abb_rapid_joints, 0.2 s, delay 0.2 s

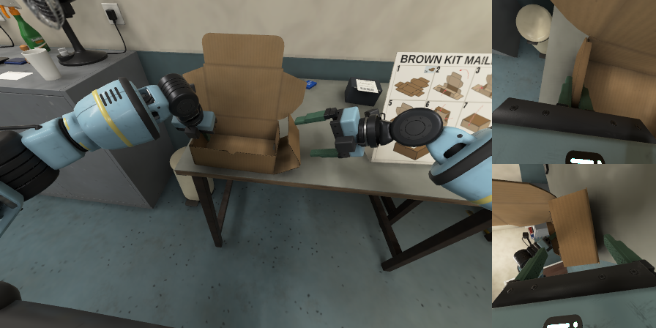R joints 103 46 -67 97 100 -43 51, 622 -103 907, 36 79 -50, -1 -53 -85, 108. L joints 112 35 -77 85 61 -77 47, 683 211 832, 44 -1 -90, -3 -100 0, 9. Torso joints 312. Base. Head 8 47. Camera 221 10 1213, 68 9 -73, 13 -99 0
T_ROB_R: MoveAbsJ [102.6,45.5,-67.1,96.8,100.0,-42.8,51.1], vmax, fine, tool0;
T_ROB_R: g_MoveTo 108.0;
T_ROB_L: MoveAbsJ [111.6,35.3,-76.7,84.6,60.8,-77.3,47.5], vmax, fine, tool0;
T_ROB_L: g_MoveTo 9.1;
Set_torso [312.0];
Set_base [0.0,0.0,0.0];
Set_head [7.6,46.8];

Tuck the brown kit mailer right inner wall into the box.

T_ROB_R: MoveAbsJ [102.8,37.7,-69.7,88.6,98.9,-41.0,48.7], vmax, fine, tool0;
T_ROB_L: MoveAbsJ [111.1,35.0,-77.1,84.0,60.3,-76.8,47.7], vmax, fine, tool0;
T_ROB_L: g_MoveTo 0.0;
Set_torso [313.3];
Set_base [0.1,0.1,0.0];
